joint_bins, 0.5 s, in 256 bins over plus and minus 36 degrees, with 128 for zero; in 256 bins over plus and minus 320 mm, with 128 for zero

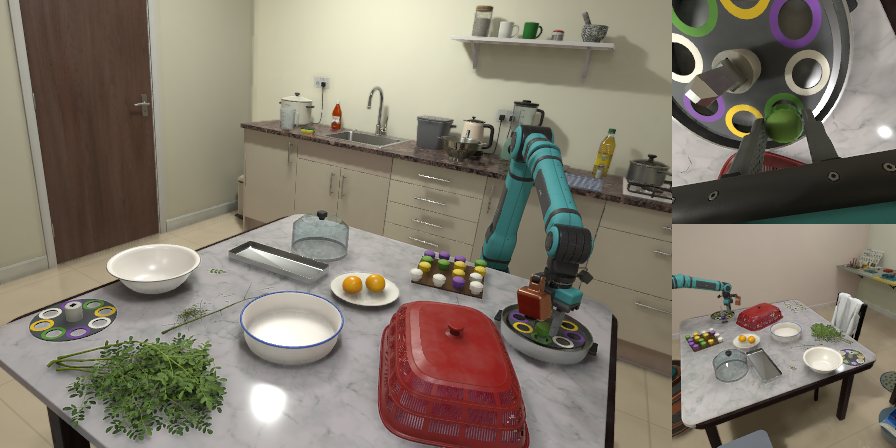R joints -42 11 100 0 69 49, 570 464 79, 0 0 -100, 11 99 0, 39. Base. Camera 1602 875 654, -59 -73 -34, -79 60 9

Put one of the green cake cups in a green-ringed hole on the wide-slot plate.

128 129 131 128 124 128 86 128 128 128
